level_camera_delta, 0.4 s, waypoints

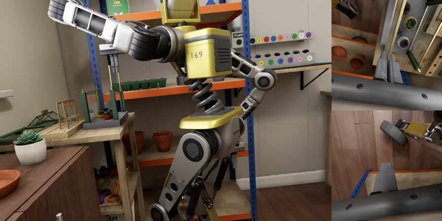R 302 505 1084, 0 99 -14, -98 -3 -20, 0. L -234 -37 1075, 0 100 0, -100 0 -2, 3. Base. Camera 1033, -2 17 99, 99 10 0

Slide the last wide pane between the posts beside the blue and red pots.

R500500500500500500501 L500567500499499499497 B500500500
